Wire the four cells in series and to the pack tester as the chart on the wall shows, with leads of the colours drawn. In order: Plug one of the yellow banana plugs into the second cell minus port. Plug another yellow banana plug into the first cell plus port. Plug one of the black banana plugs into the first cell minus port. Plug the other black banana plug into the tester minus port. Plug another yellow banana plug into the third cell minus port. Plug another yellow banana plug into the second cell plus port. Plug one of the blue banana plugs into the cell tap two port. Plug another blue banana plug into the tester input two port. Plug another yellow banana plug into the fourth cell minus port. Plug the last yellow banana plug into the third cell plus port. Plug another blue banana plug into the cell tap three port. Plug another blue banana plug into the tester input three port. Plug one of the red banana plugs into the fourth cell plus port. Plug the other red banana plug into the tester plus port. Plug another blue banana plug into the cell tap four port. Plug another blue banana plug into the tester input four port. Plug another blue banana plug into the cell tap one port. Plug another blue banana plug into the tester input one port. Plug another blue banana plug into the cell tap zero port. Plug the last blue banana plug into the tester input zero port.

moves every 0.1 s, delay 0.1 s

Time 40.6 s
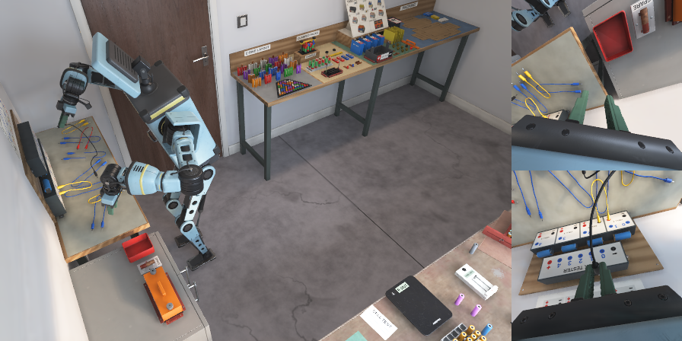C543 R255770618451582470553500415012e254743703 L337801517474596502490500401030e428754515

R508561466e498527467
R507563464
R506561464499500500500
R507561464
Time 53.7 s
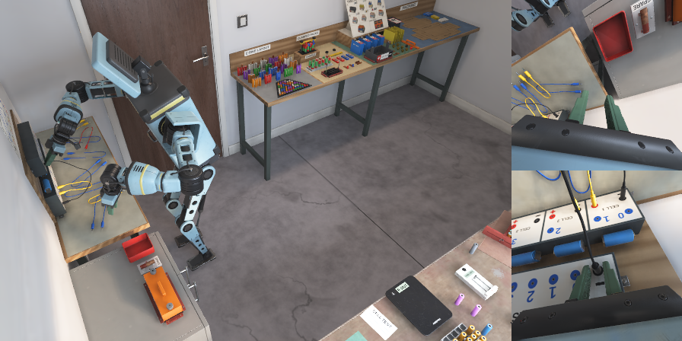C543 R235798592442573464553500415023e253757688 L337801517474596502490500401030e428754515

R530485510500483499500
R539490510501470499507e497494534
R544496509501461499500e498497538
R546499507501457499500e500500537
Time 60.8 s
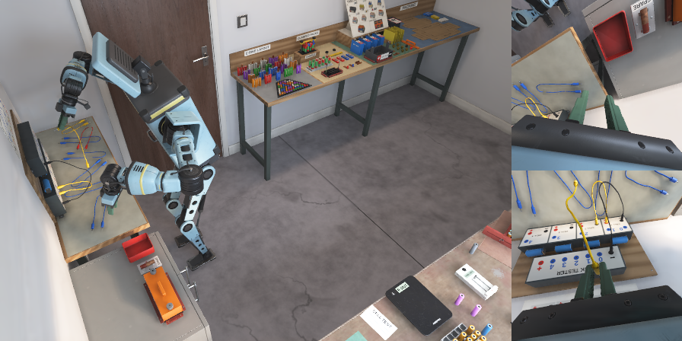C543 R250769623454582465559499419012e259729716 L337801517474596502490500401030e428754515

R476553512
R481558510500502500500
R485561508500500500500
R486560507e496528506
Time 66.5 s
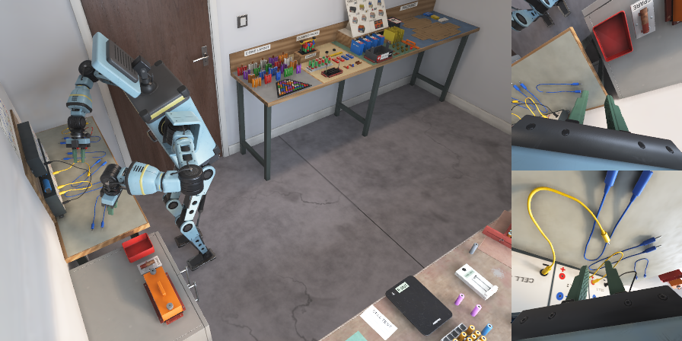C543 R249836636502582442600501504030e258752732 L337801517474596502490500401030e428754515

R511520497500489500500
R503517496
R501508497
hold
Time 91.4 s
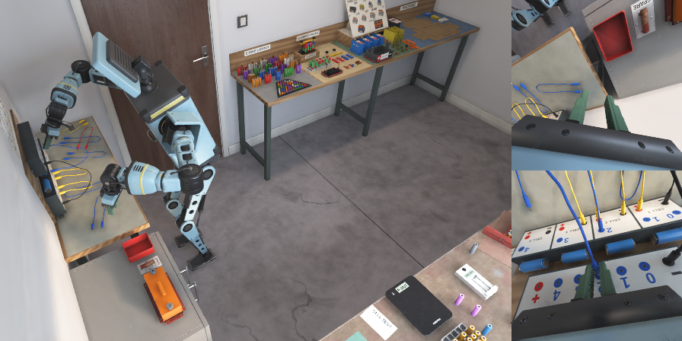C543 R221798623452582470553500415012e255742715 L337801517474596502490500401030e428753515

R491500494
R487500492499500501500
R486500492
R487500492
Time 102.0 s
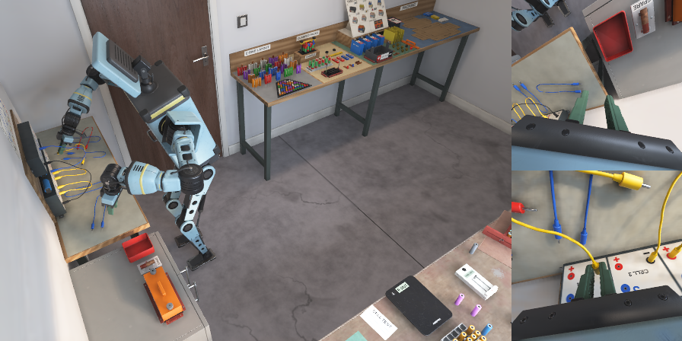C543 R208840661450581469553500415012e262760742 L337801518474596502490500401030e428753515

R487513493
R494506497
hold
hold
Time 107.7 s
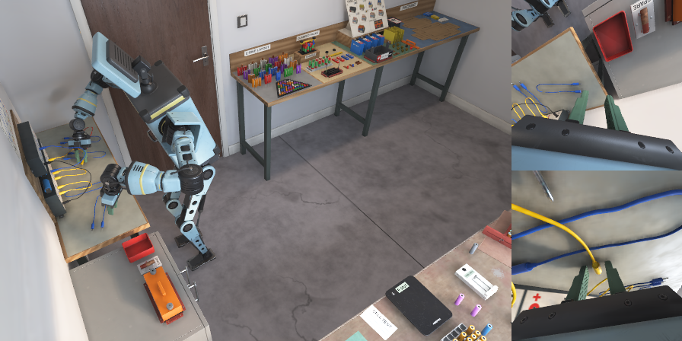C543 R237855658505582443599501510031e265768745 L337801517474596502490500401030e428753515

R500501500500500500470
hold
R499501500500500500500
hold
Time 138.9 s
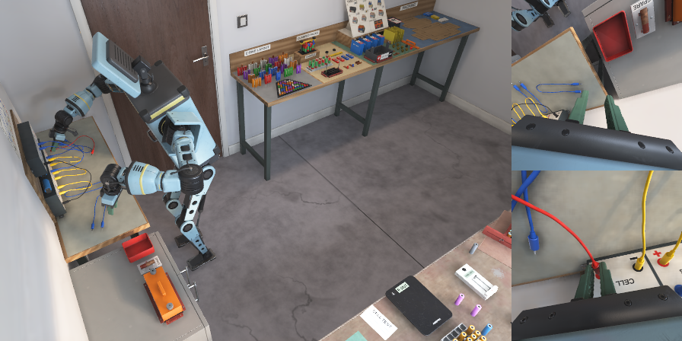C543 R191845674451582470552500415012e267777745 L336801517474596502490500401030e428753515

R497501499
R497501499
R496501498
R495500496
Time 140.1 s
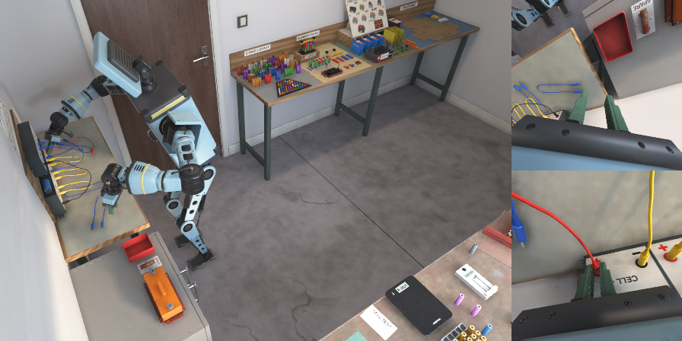C543 R186845671452582471552500415012e264778739 L337801518474596502490500401030e428753515

R500499501
hold
R499499500500500501500
hold
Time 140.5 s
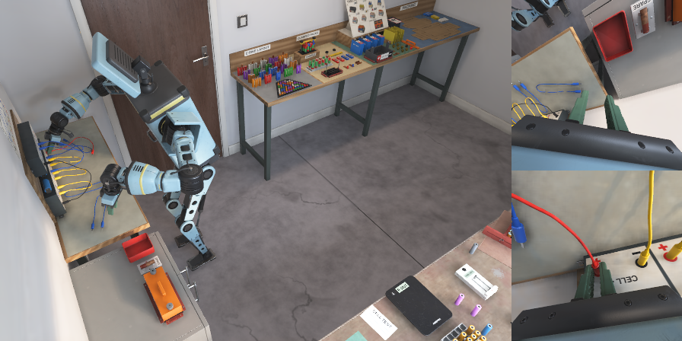C543 R186845671451582470552500415012e264778740 L337801517474596502490500401030e428753515

R499499500500500500511
hold
hold
R501501500
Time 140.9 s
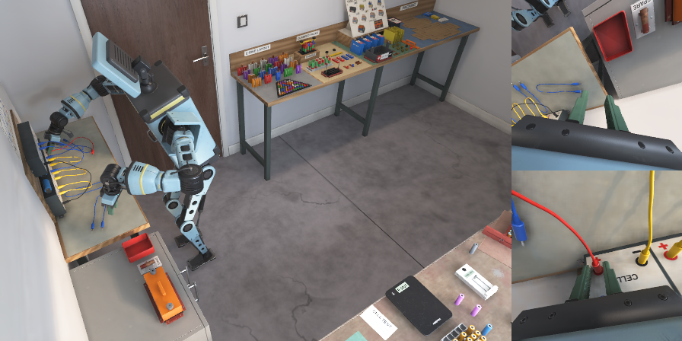C543 R186845671451582470552500415023e264778740 L336801517474596502490500401030e428753515

R502499501
R508490505
R518481509500497500500
R534480512500485500500
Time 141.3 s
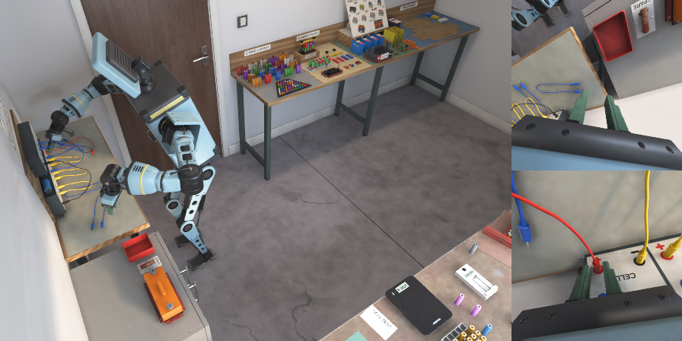C543 R190841673452582470553500415023e266775745 L336801517474596502490500401030e428753515

R548485514500473500507
R553491514499466500500
R554495512499464500500
R553497511500464500500
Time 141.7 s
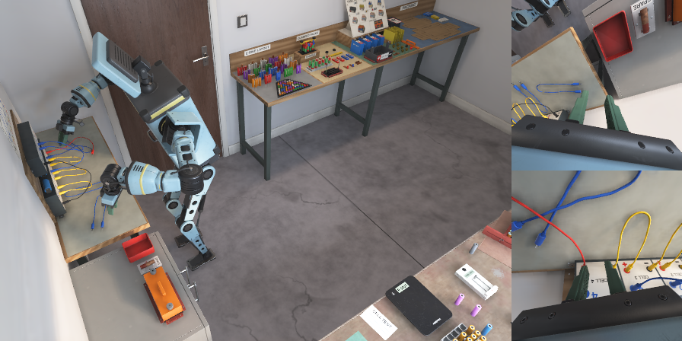C543 R211836679469582452585501447030e277768760 L337801518474596502490500401030e428753515

R553497512500464499500
R553497513500464499500
R554501513499464500500
R554507512499464500500
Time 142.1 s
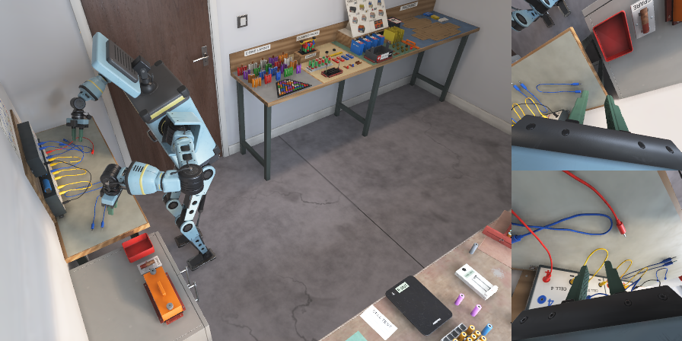C543 R230835683493582444599501489030e283764766 L337801517474596502490500401030e428753515

R538516506500474499500
R518523498500488499500
R505519495
hold
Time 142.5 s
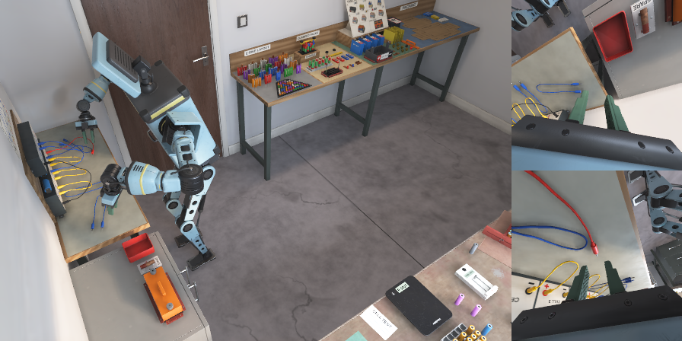C543 R244842685510582444598501519030e285763767 L337801517474596502490500401030e428753515

R500501500
hold
R500501500
R500507497
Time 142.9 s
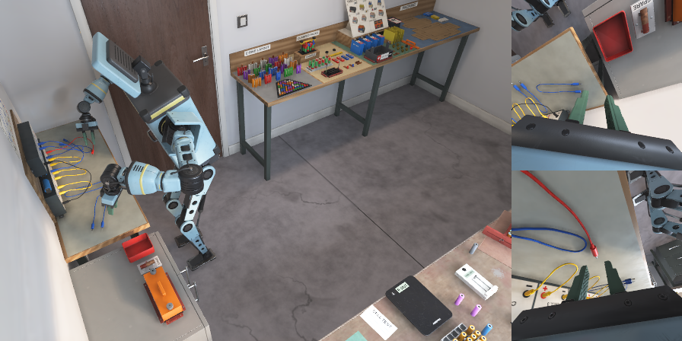C543 R244843684510582444598501519030e284764767 L337801517474596502490500401030e428753515

R500515494
R501521493
R500523494501500500500
R500520496e492507492
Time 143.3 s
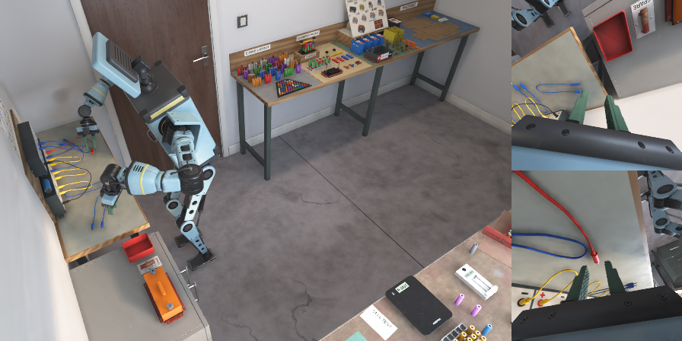C543 R244850682510582444598501519030e282767765 L336801517474596502490500401030e428753515

R500516499
R500508500
hold
hold
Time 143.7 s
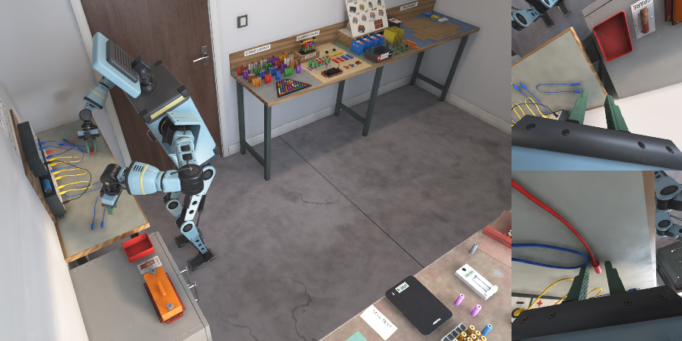C543 R244855681510582444598501519030e280769763 L337801517474596502490500401030e428753515

R500503501500500499470
hold
hold
hold
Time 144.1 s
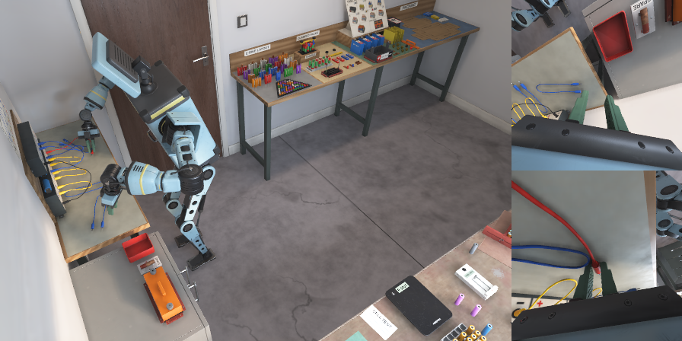C543 R244855681510582444598501519012e280770763 L337801517474596502490500401030e428753515

R500502501501500500500
hold
hold
R500489501
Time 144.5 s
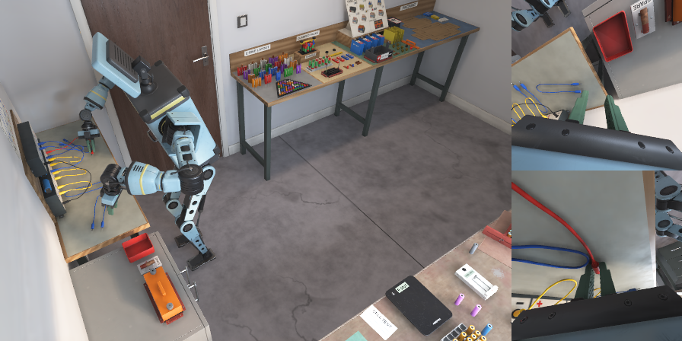C543 R244855681511582444598501519012e280770763 L337801517474596502490500401030e428753515

R499473500
R496457496500504500500
R492449492500509500500
R483445486500517500500
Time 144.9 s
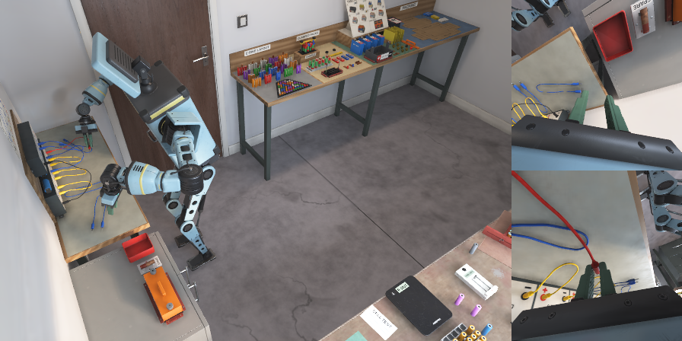C543 R242839680507583444599501513012e283764766 L337801517474596502490500401030e428753515

R475444480500525500500
R470447476500530500500
R468448475499533500500
R467448475499534500500
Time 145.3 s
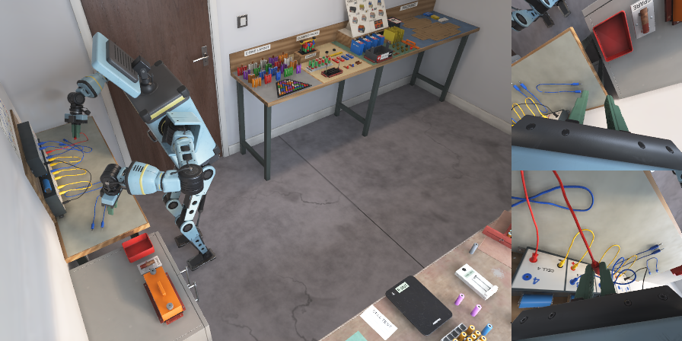C543 R232819672487583445598501478012e282762766 L337801517474596502490500401030e428753515

R467448476500534500500
R467447476500535500500e470498467
R466449476500535500500e467494460
R467468477499531500500
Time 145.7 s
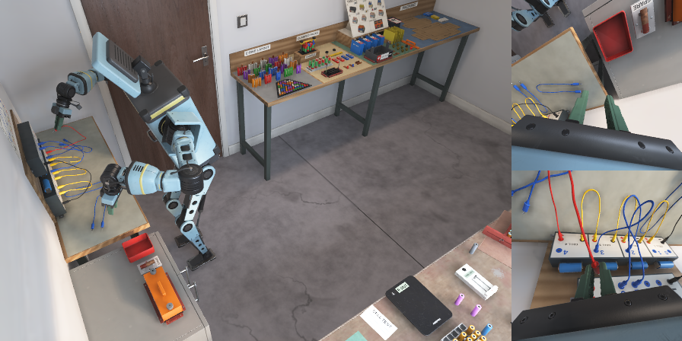C543 R216793660459582460571501429012e269761752 L336801517474596502490500401030e428753515

R470493479499524500500
R477512485500514500500
R486522492
R494518497
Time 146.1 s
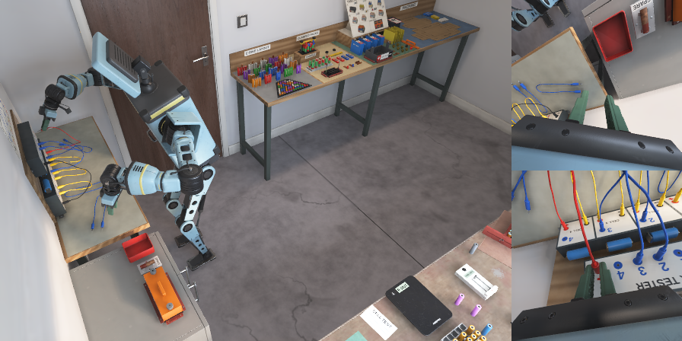C543 R206794654451582470552500415012e262763741 L336801517474597502490500401030e428753515

hold
hold
R501501500500500500500
hold
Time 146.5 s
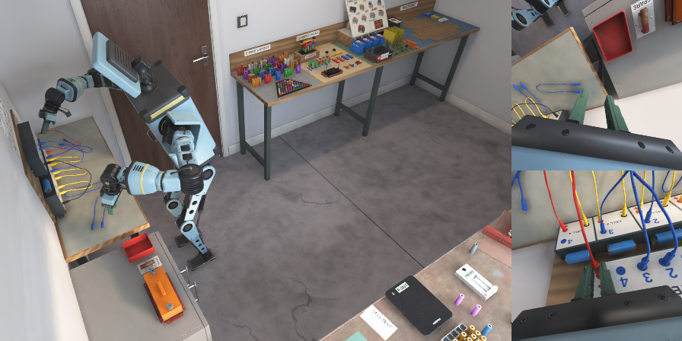C543 R206797654451582470553500415012e262764740 L337801517474596502490500401030e428753515

R499501500
R497501498
R494502495499500501500
R494502495
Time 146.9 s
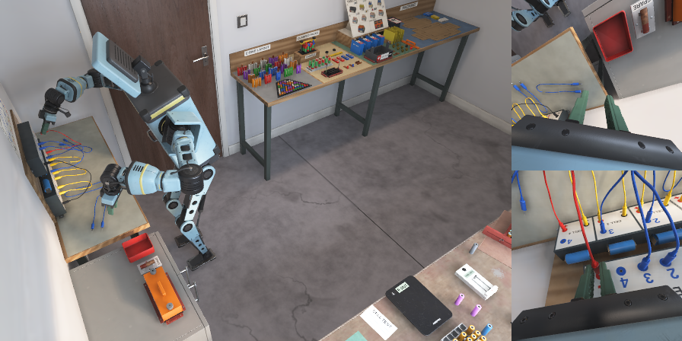C543 R205797653451582470552500415012e262764739 L337801517474596502490500401030e428753515

R495502497
R496501498
R497501499
R497500498
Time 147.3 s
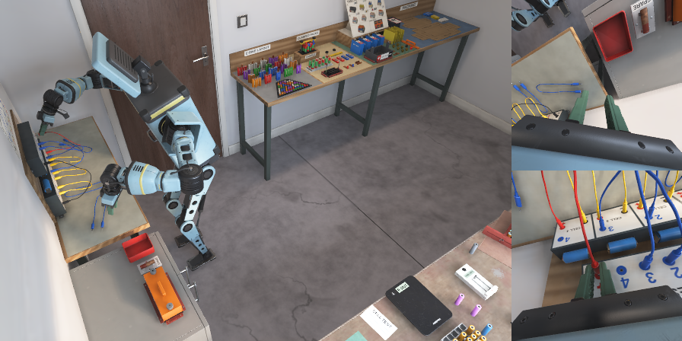C543 R203798652451581470552500415012e261765738 L337801517474596502490500401030e428753515

R495500497
R490500494
R487501492
R486501491500500501500
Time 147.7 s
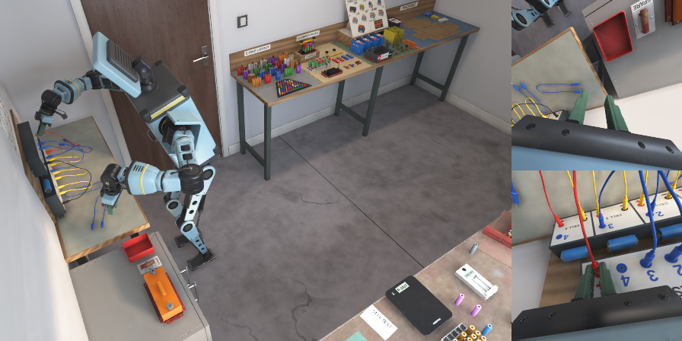C543 R200798650451581470552500415012e260765736 L337801518474596502490500401030e428753515

R486501492
R488501493
R489501494
R493501497
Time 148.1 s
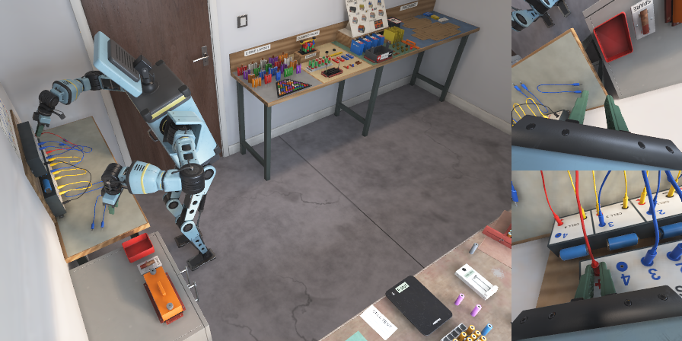C543 R199798649452583471553500415012e259766733 L337801518474596502490500401030e428753515

R498501500499501502500
R499501500
R499501499499500501500
hold
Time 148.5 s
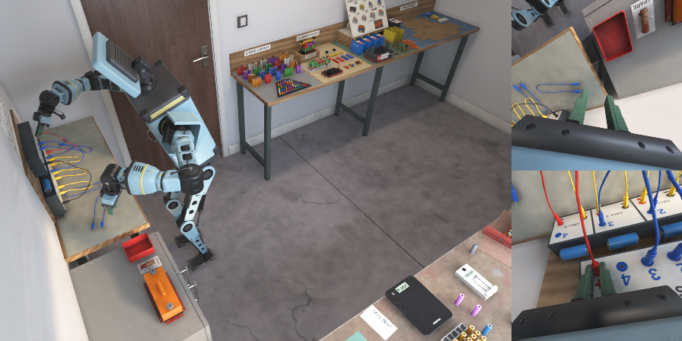C543 R199798649451582470552501415012e259766734 L337801517474596502490500401030e428753515

hold
R499501499500500500511
hold
hold
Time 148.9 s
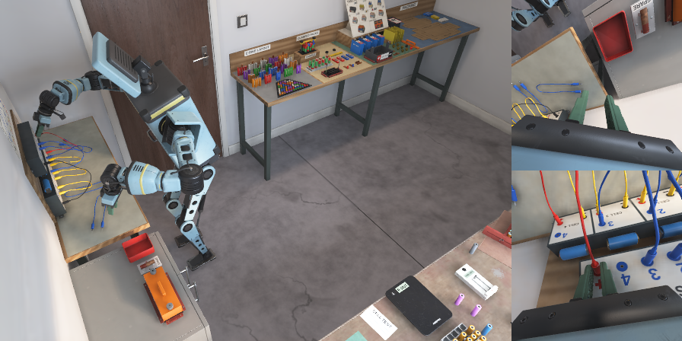C543 R199798649451582470552500415021e259766734 L337801517474596502490500401030e428753515

hold
R501499501
R506491504e502493506
R511484510500502500500
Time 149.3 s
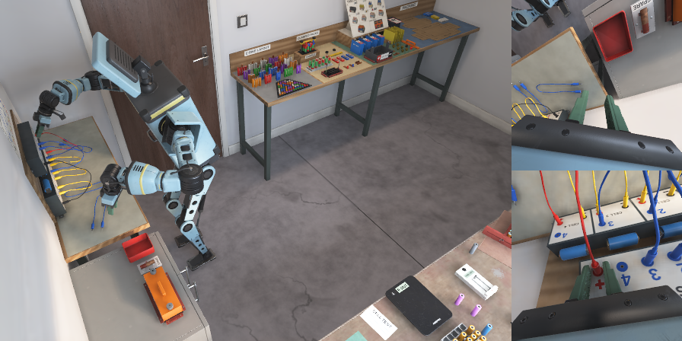C543 R199798650451582470552500415023e259766734 L337801517474596502490500401030e428753515

R509490526500510500500
R503504543500520500507
R496517552500527500500
R492526555500531500500
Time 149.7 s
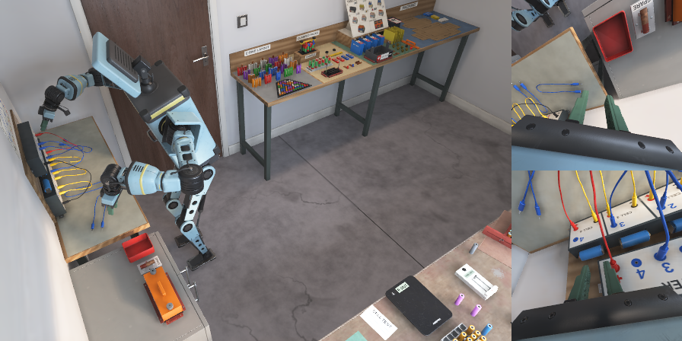C543 R202797666445582483529500404030e264764744 L337801517474596502490500401030e428753515

R491533553500530500500
R492536551500529500500
R493540548500527500500
R493543545500525500500e505506506
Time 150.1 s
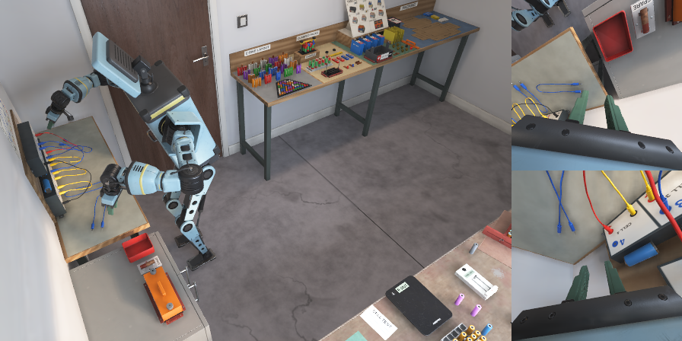C543 R199810685442582505491500400030e267766749 L337801517474596502490500401030e428753515

R494545542500523500500e503506503
R494545540500523500500
R495544535500520500500
R495540528500515500500
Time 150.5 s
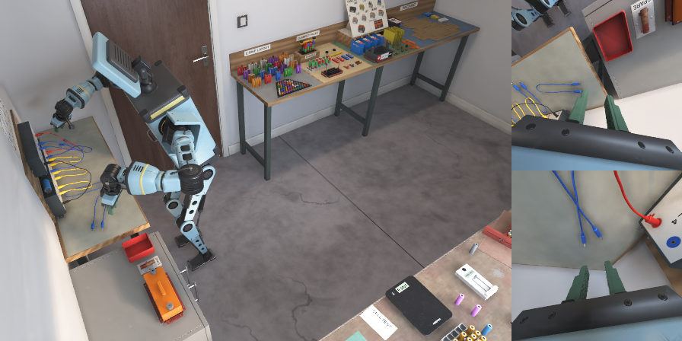C543 R196829703448582524457499409030e269770751 L337801517474596502490500401030e428753515

R494535518500509500500
R494527509
R497516502
R499505501
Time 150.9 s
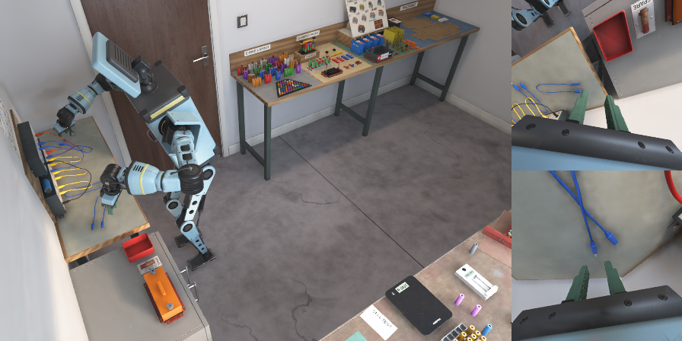C543 R194843710451582530448499415030e269774749 L336801517474596502490500401030e428753515

hold
R500500500
hold
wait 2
R500500499
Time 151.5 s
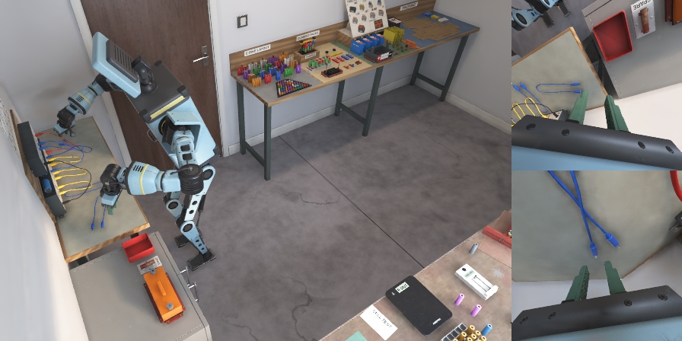C543 R193844710451582530448499415030e269775749 L336801517474596502490500401030e428753515

hold
hold
hold
R498508502500502499500
R496517503500503499500
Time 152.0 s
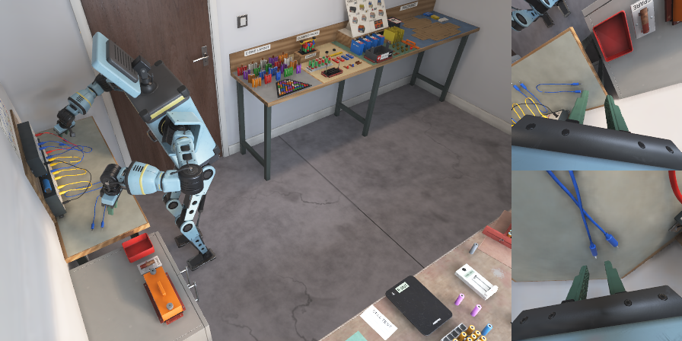C543 R193844710451582530448499415030e269776748 L337801517474596502490500401030e428753515

R496522502500503500500
R497521502500502500500
R499518501
R500513500
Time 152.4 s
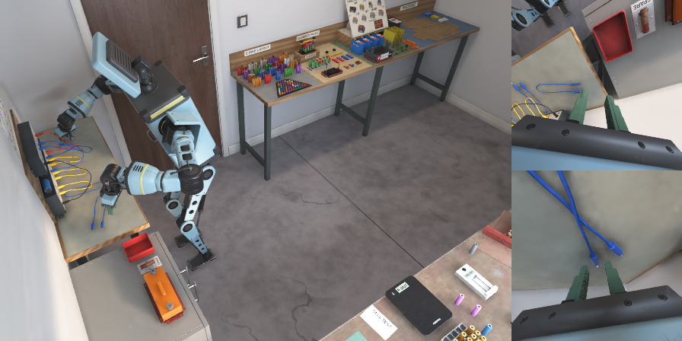C543 R192852711453582532445500417030e268779745 L336801517474596502490500401030e428753515

R501507500
hold
R500501500
R500501500500500500470
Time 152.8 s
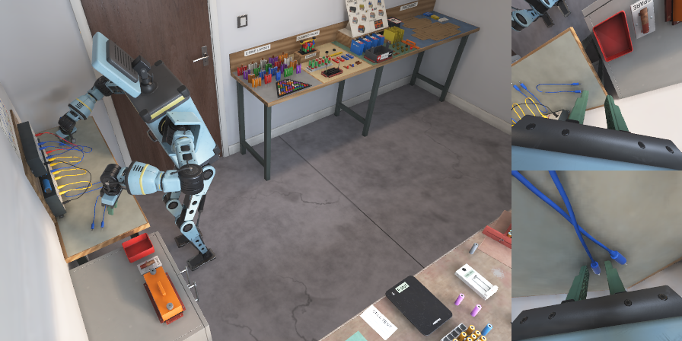C543 R192855711452582531444500417030e268780744 L337801517474596502490500401030e428753515

hold
hold
hold
hold
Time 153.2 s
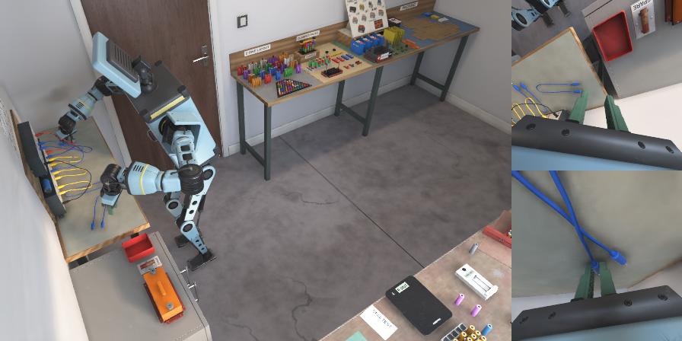C543 R192855711452582531444500417012e268780744 L337801517474596502490500401030e428753515

hold
R499487500e499492502
R499472499500498500500e500485507
R501458490500490500500
R505455481500479499500
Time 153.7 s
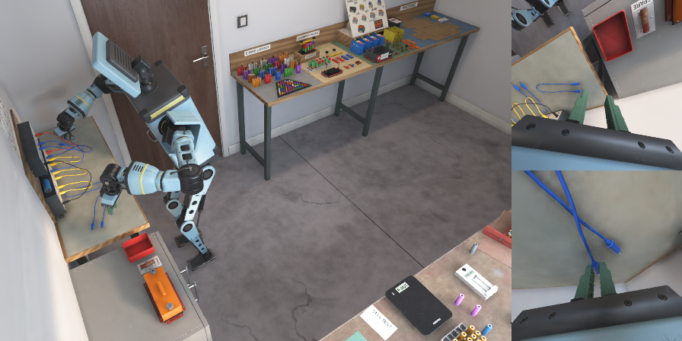C543 R192847710452582530447500415012e268777746 L336801517474596502490500401030e428753515

R506456469500467500500
R508464461500459500500
R511477456500455499500
R511488456500455499500
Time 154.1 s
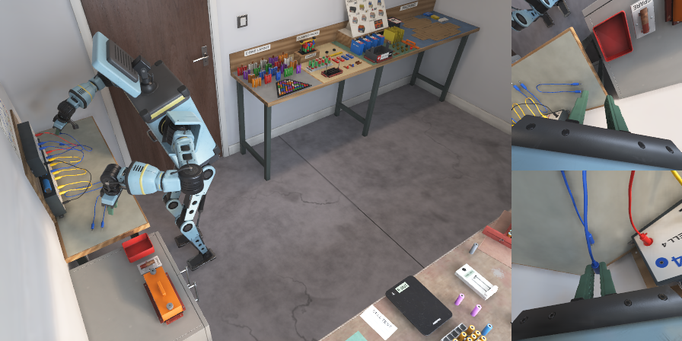C543 R195830696443582503495500400012e271770753 L337801517474596502490500401030e428753515

R507499458500459500500
R501504461499465500500
R490505469500478500500e488504484
R482504479500491500500e486503481
